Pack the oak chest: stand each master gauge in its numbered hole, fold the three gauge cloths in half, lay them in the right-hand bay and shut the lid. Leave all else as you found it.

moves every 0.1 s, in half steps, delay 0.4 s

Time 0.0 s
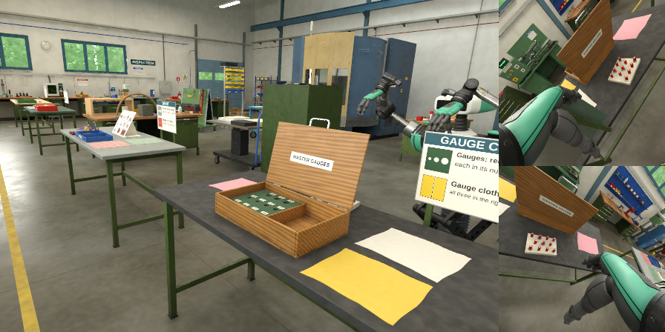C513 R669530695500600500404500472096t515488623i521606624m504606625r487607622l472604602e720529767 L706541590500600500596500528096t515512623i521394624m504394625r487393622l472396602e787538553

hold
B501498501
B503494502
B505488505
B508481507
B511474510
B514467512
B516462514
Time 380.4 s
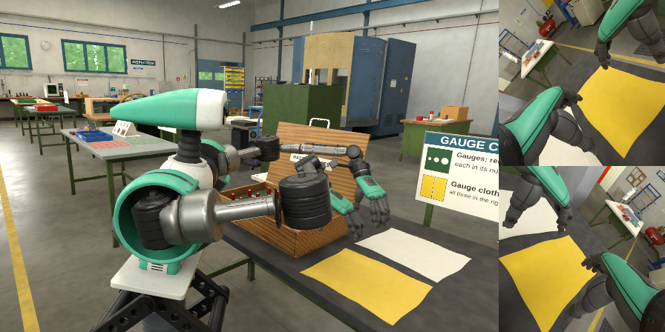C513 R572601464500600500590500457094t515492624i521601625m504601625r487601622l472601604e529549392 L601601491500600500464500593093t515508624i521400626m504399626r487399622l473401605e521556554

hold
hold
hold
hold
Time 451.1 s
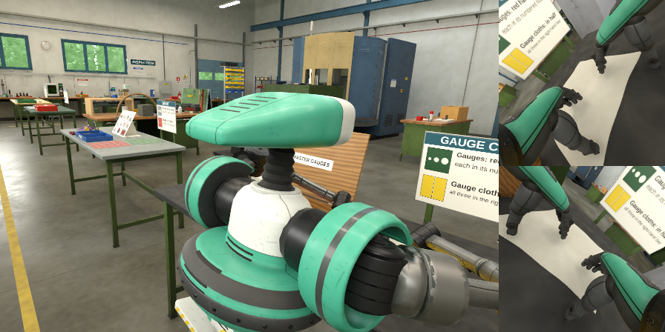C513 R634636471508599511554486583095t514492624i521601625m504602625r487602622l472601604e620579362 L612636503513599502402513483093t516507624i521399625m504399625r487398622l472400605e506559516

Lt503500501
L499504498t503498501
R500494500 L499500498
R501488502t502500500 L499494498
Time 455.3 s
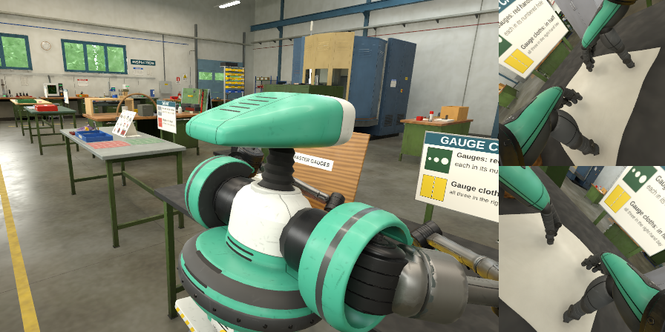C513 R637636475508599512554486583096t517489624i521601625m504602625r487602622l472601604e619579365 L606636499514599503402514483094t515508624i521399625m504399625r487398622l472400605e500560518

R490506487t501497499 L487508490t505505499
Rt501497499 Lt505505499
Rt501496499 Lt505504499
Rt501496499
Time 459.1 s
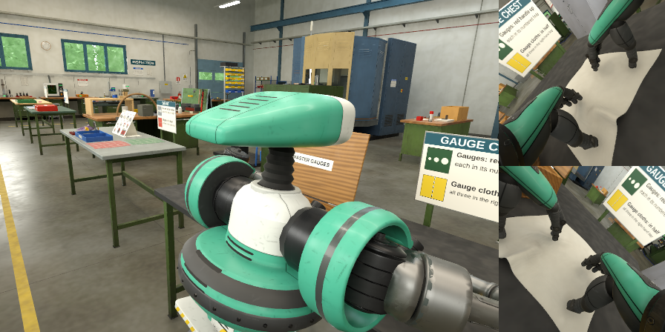C513 R611635450508599512554486583080t517506626i521601625m504602625r487602622l472601604e618580342 L584635478514599503402514484084t517498626i521399625m504399625r487398622l472400605e487563520

R501502489 L490504503t503509499
R503498490t499490498 L490498503t502507499
R502486493 L492488503t500505499
R502478496 L496480501t498501500
Rt499498500 L498484501t495501500
Rt498498500 L500494500t495502500
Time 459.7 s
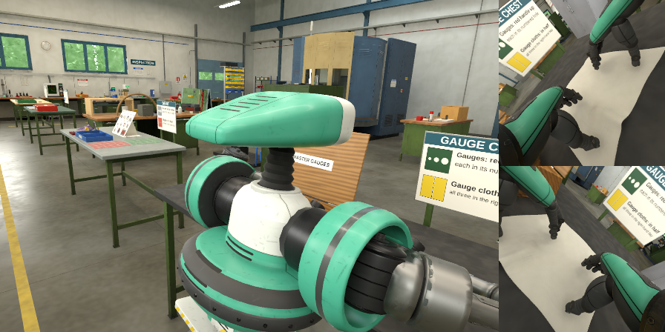C513 R611635449507599511554487583087t518500625i521601625m504602625r487602622l472601604e617579341 L583635479514599502402514483087t520501625i521399625m504399625r487398622l472400605e486563520

R500500500
hold
hold
R502490503t500502500i500499500m500499500r500499500l500499500 L502490503t500499500i500501500m500501500l500501501e504484499
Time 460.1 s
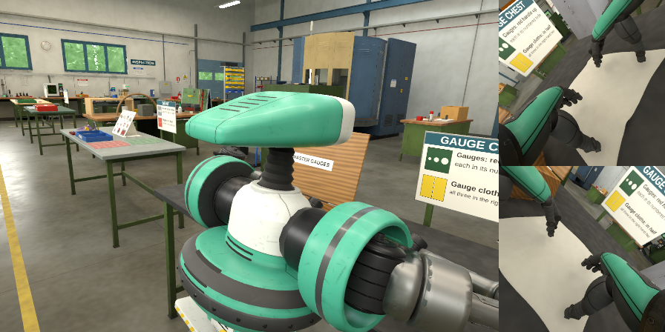C513 R612633448508599512554486583093t517494624i521601625m504602625r487602622l472601604e617578340 L582633479514599502402514483092t519506625i521399625m504399625r487398622l472400605e484562520

R505476506t500507500i500493500m500493500r500494500l500495502 L506476505t500494500i500507500m500507500r500506500l500506503e500480500
R512456509t500512500i500488500m500488500r500488500l500493503 L512454509t500489500i500512500m500512500r500511500l500510504
R515438513t500511500i500489500m500488500r500488500 L515438513t500489500i500511500m500511500r500511500
R516430518500502500500i500498500m500498500r500494500l501495502 L519430521501502502500t500497500i500501500m500501500l500503501
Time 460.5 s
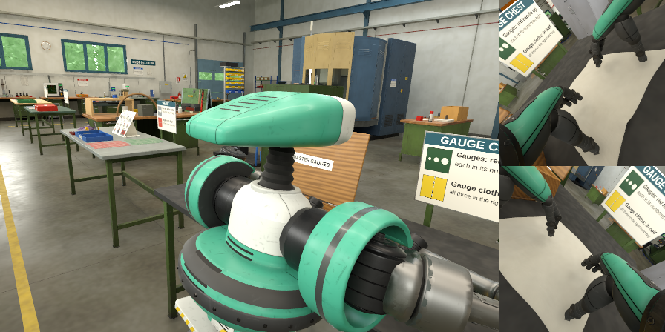C513 R612633448508599512554486583094t515492624i521601625m504602625r487602622l472601604e617578340 L582633479514599502402514483094t515508624i521399625m504399625r487398622l472400605e484562520

R514428522500506500500t500501500i500499500m500499500r500499500l501496502e510466525 L522430528500506503500t500487500i500506500m500504500r500504500l500501500
R505438526498514501500t500506500i500497500m500498500r500499500 L525440542500514503500t499499500i500499500m500501500
R495452532497522502500t500515500i500491500m500494500l500498501 L526452553498520504500t500490500i500505500m500504500
R485468537495526504500t500501500i500499500m500499500 L527466560498524504500t500503500i500500499m500501500l500501501e496480498
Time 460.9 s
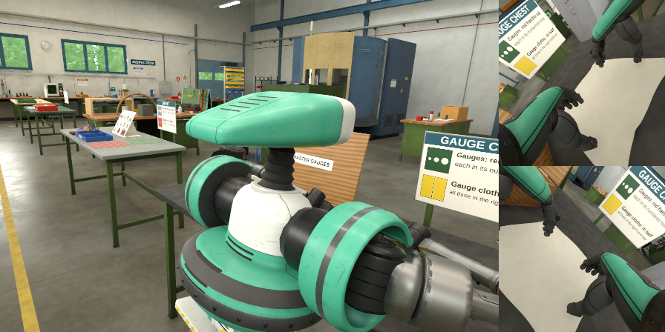C513 R614625450508599512554486583072t515504625i521590626m504590625r487591622l472594607e618575341 L585625481514599502402514483072t516497625i521410626m504410625r487408622l472409609e484558520

R481476538495528504500t500495500m499500500 L527474560499526506500
R478482537495530504500m500501500 L525482559501528504500i500499500l501500500
R475488537495530504500 L523488556501528504500
R474490538497528502500 L523488553501526504500l500499500
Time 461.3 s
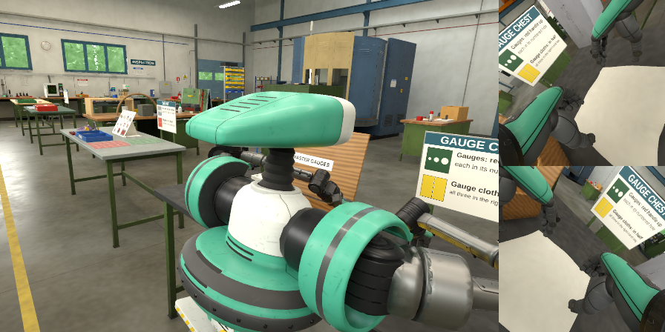C513 R615612455508599510561487578060t515511625i521585626m504587625r487588622l473590609e620570348 L589613489512599501401512491064t515491625i521412626m504412625r487412622l472410609e482552520

R475490540498528504500 L524488550501526504500
R476488541496530505500 L525488549501528504500
R475488542496530505500 L524490547502528506500
R473488544498528504500 L523490546504528505500
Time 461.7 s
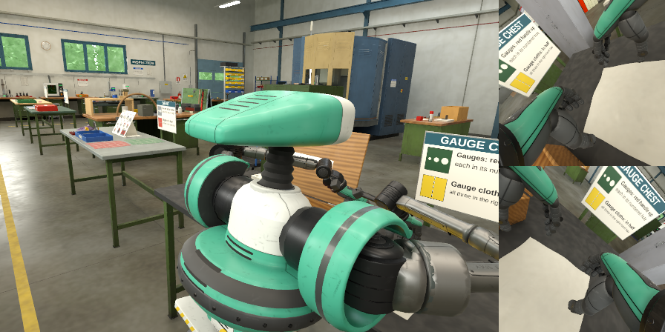C513 R611608462506600505576492564065t515507625i521587626m504587625r487588622l472590609e621567364 L595608501508600499401508510065t515493625i521413625m504413625r487412622l473412610e484551519

R473490544498528504500 L523490546504528505500
R474490545498528504500e470484572 L523488543502526503500
R478492543498526504500e469474565 L521488537502524503500e553502487
R483492534498520504500e474472545 L515492526502518503500e541498488
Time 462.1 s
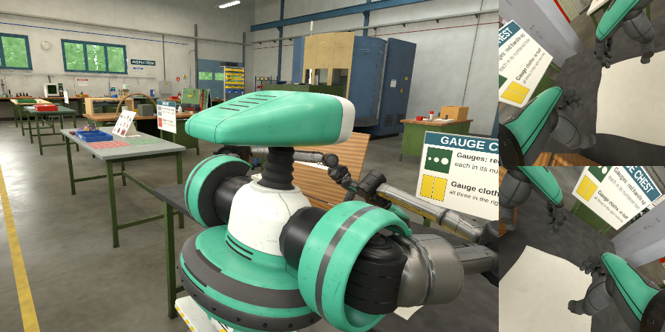C513 R606606470504600502588496547066t515507625i521587626m504587625r487588622l472590609e618566380 L599606511504600498404504528065t515493625i521413625m504413625r487412622l472410609e491554519

R489492521500512503500e481476528 L511492517503512500500e527496492
R493496508501506502500
L501498502500502500500
R500500500
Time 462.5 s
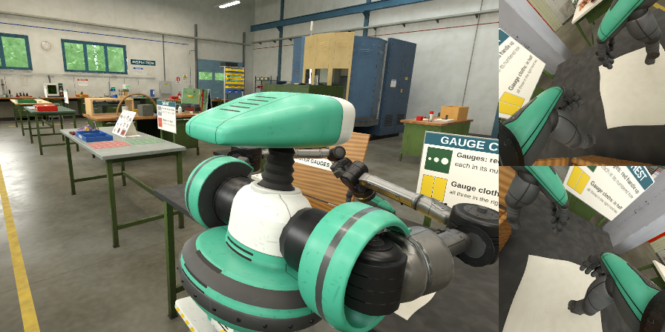C513 R601604478502600500595498531066t515507625i521587626m504587625r487588622l472590609e612563395 L603604519501600499410502544065t515493625i521413625m504413625r487412622l472410609e502556517

hold
hold
hold
B499502497
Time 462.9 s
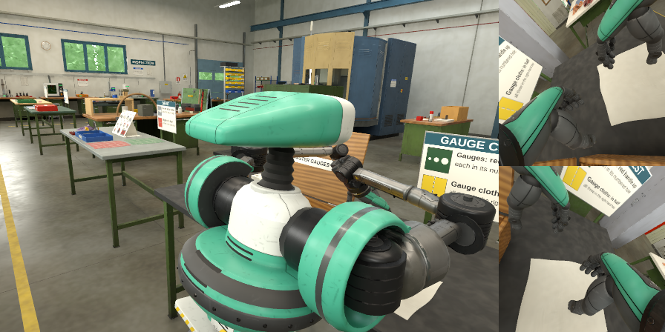C513 R599603482500600500597500523066t515507625i521587626m504587625r487588622l472590609e609560398 L605603522500600500414500551065t515493625i521413625m504413625r487412622l472410609e505555516

B497507490
B495514478
B492522466
B489530455
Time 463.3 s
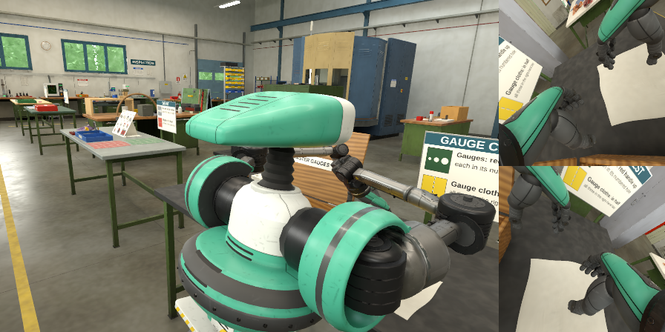C513 R599603482500600500597500523066t515507625i521587626m504587625r487588622l472590609e609560398 L605603522500600499414500551065t515493625i521413625m504413625r487412622l472410609e505555516

B487537446
B485542438
B484546432
B483549427
